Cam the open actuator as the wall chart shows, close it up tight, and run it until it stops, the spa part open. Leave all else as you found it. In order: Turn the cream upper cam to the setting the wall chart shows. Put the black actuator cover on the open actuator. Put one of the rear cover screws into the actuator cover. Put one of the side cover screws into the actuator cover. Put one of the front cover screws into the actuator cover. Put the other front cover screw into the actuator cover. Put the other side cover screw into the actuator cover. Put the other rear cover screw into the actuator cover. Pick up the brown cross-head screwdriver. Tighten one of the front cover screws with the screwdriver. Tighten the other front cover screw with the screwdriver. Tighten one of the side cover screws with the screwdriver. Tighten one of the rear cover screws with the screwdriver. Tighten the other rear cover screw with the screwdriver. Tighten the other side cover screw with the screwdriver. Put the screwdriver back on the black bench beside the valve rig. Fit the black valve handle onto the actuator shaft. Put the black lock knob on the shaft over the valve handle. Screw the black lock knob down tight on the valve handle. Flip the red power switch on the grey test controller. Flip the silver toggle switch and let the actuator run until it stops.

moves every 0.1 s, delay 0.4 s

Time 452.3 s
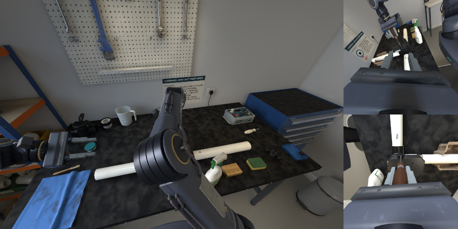C537 R501617364500600501475499597027e493552286 L425591323589530533516548414042e403542238

R502511498498512500500
R502511498498519500500
R502511498498525500500
R502511498498528500500
R502511498499529499500e485514502
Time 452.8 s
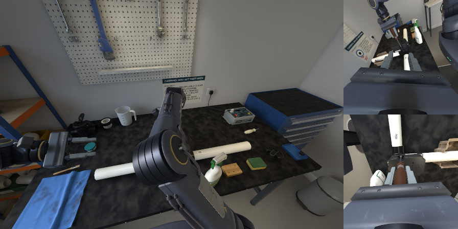C537 R501617364500600501481499598027e493553286 L425591323589530533516548414042e403542238

R502511497498529499500e485514502
R502511498498529499500e487514503
R502511498498529500500e488513504
R502512498498529500500
R501500500500495500500
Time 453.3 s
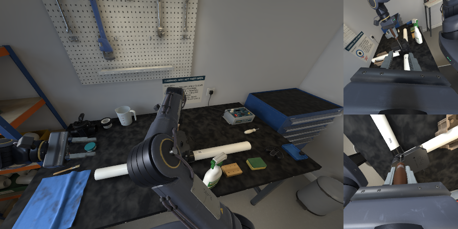C537 R501617364499600501528499596027e488557286 L425591323589530533516548414042e403542238

hold
hold
hold
hold
R502506498500502500500
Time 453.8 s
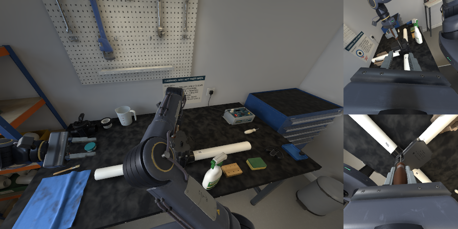C537 R501617363500600501541499591027e487558286 L425591323589530533516548414042e403542238

R502511498500505500500
R502512498499513500500
R502512499499522500500
R502512499498528500500e488515504
R502512499499529500500
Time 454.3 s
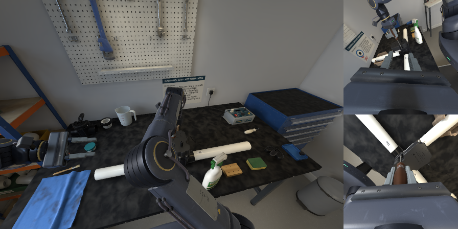C537 R501617363500600501542499591027e487558286 L425591323589530533516548414042e403542238

R502512499499520500500
hold
hold
hold
R502499499499501499500
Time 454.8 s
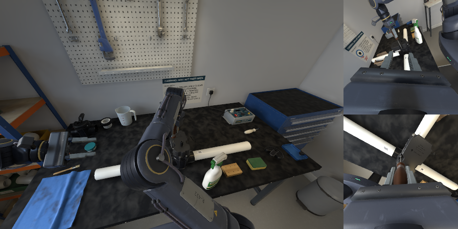C537 R501617364499600502572499570028e484561287 L425591323589530533516548414042e403543238

R501487499501498500500
R501475499501488500500
R501470498501476500500
R502471498500466500500e517484499
R501472499500461500500e519484501
R501473499500460500500e520484501
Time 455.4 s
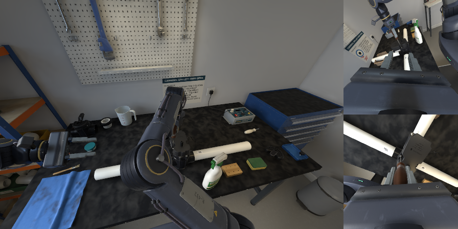C537 R501615363500600502573499568027e484560285 L425591323589530533516548414042e403542237

R501474499500462501500e520485502
R502478499500468501500
R502484499500476500500
R501492499500487500500
L501500499
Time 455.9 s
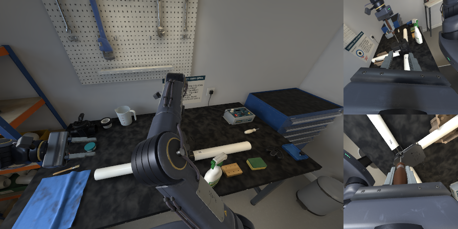C537 R501600363499600502523498597027e493552284 L425591323589530533516548414042e403542238

hold
R502499499
hold
hold
R502500499
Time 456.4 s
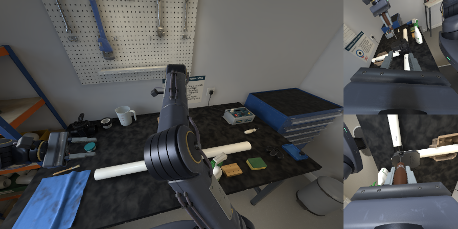C537 R501594363497600501487499599027e499548285 L425591323589530533516548414042e403542238

hold
hold
R502499499
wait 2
Re505498500
Re515491499
Re524487499
Re527486500
Re527488501
R501499499e526489502
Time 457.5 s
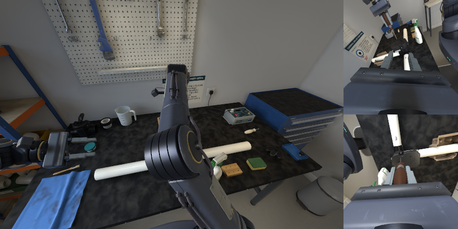C537 R501594363497600501487499599027e502546285 L425591323589530533516548414042e403542238

Re527491504
Re526493505
Re526495506
Re524496507
Re521497507
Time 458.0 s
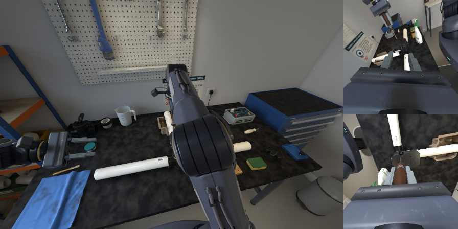C537 R501594363498600501487499599027e513541284 L425591323589530533516548414042e403542238

hold
hold
hold
R497501490495506507500 L508500499
R494504481489513515500 L515501500
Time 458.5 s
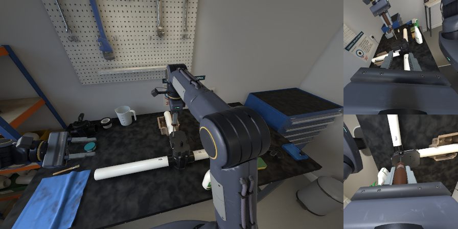C537 R501594363498600501487499599027e526538287 L425591323589530533516548414042e403542238

R492506474483519523500 L523501501
R489505470480523528500 L527502501
R487504468478525530500 L528502501
R487503468478526531500 L528502500
R487503469478526531500 L528502501
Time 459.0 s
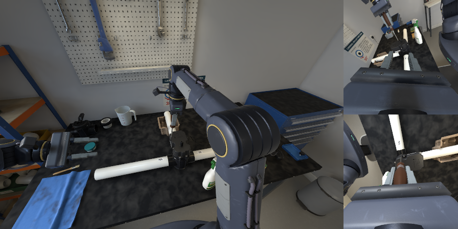C537 R499595358483598492499508600027e532537287 L429592323589530533516548414042e404542237

R488502470477526531500 L529503501
R488501473477526531500 L528503501
R487501477479525529500 L527502500
R480504479483521524500 L527502500
R473507483488514517500 L526502501
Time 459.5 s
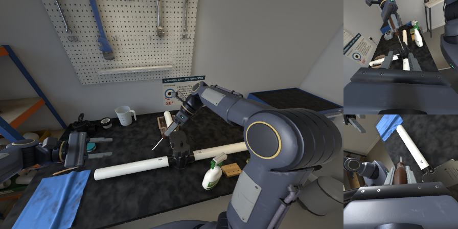C537 R492598344434572479524547585027e547535281 L442593324589530533516548414042e407540236

R470508489493508509500 L522502501
R475507495 L515502500
R484504497 L509501499
R495501498
hold
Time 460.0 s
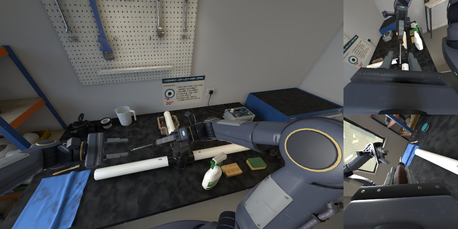C537 R481600332404526496520583552027e555535277 L457595325589530533516548414042e408540237

hold
hold
hold
R500499499
R499499499
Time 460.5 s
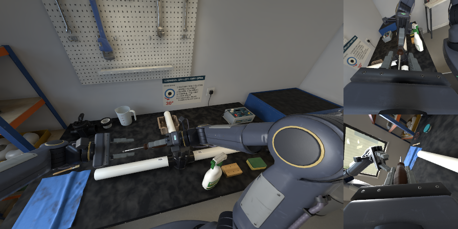C537 R475602332403526497520584551027e553535278 L460595325589530533516548414042e408540237

hold
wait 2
L507503502
L515506506
L522510509
L525512511
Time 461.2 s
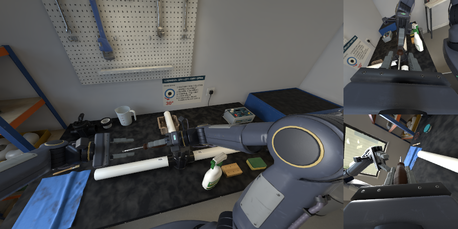C537 R475602332403526497521584551027e553535278 L460595325589530533516548414042e408540237

R501499499 L523511509500500501500
L518508507
L512505504
L509504503
hold
